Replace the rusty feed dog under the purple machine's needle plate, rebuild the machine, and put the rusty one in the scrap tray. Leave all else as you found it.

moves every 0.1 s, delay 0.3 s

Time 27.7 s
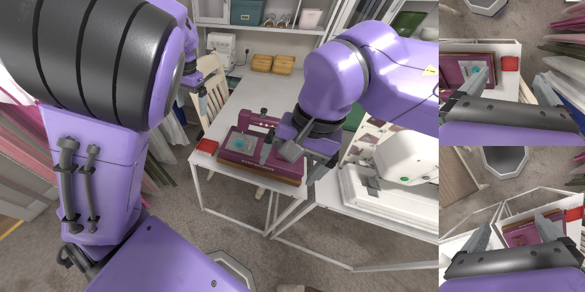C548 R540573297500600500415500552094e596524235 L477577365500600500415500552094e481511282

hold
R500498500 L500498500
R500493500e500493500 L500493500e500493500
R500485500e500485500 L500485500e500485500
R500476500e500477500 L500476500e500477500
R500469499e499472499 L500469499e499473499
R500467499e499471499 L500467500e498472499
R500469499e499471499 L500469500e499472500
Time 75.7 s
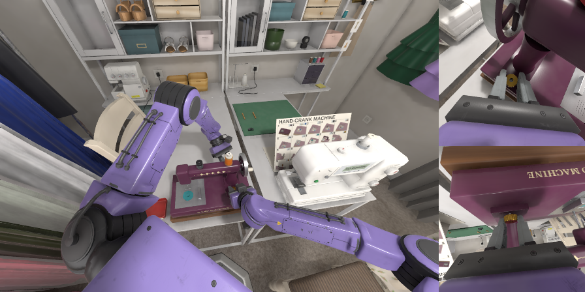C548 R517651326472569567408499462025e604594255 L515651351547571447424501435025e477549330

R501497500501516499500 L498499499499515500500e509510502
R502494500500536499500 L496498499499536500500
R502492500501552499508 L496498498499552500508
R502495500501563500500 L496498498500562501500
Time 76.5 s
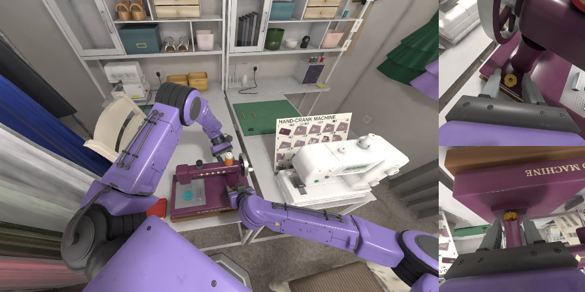C548 R518650325489570571401500485045e603592256 L514651350533571437411501455045e477549330

R504502498501559499492 L497503499500558500492
R502501498500539499500 L498502499500539500500
R500500498500512500460 L500501499500511500460
R498500498500485500500 L502500499500485500463
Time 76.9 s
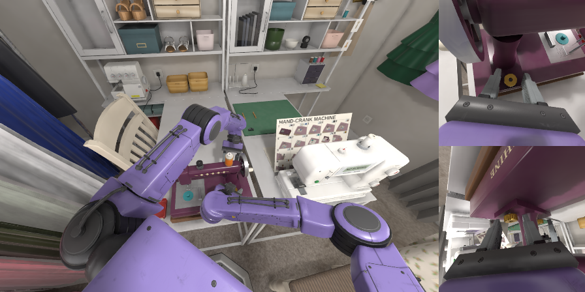C548 R519651325544569558421500561045e576591270 L513651350477571433405500532045e489564327

R496499498500463500500e545505490 L503499500500463500500
R495498498500448500500e563508482 L503499500500449500500
R494498499500440500500e577511471 L503500500500440500500
R494497499500435500500e582510460 L503500501500434500500
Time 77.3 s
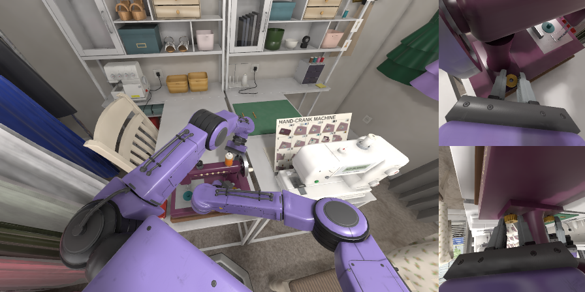C548 R519651324552568551430500571025e566590273 L513652350469571437410500544025e494566325

R495497499500433500500e577506453 L502500502499432500500e466459504
R495496500500434499500e568497453 L502500502499433500500
R496497499500438499500e551486462 L502500503499438500500
R496500498501444499500e533470478 L502500503499444500500
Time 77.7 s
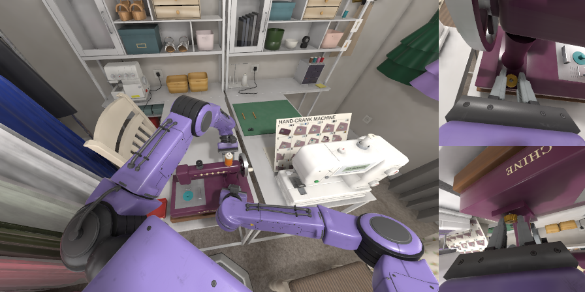C548 R518651325508569572401499512025e588593265 L514652350516571431402501479025e483558330

R498500498501457500500e516464493 L501500502499457500500
R499500499502474500500 L500500501499474500500
R500499499501498499512 L499500500499498500512
R501497500500522499500 L497499499499522500500
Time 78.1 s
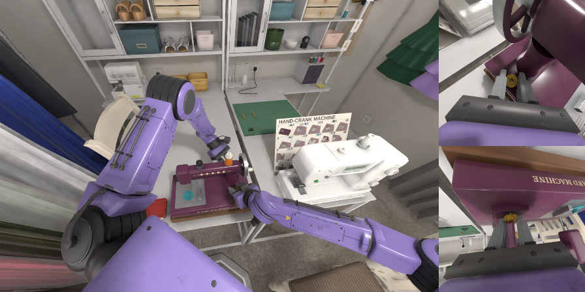C548 R517651325459569560417499445025e607591252 L515652351556571458439501421025e474545329

R502493501500541499518 L495498499500541501520
R502493500501556500500e468524524 L495498498500555501500e525535508
R502496499502565500500e447515539 L496499499500564501500e532542505
R501499498502571500500e427506549 L497500498500570501500e538547501
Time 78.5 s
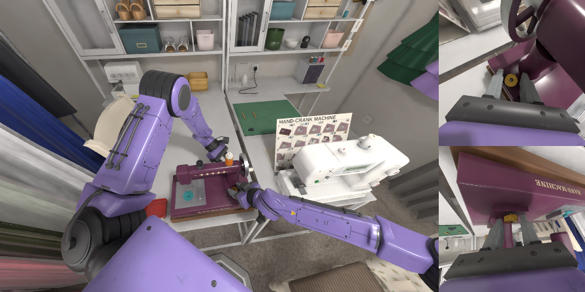C548 R517651324459569559418500443045e609586251 L515651351557570458440501420045e472542328

R501500497502573500500 L498500499500572500500
R503501498502572500500 L497501499500571500500
R504502498501569499492 L496502499500568500492
R504502498501553499500e435497516 L497502499500552501500
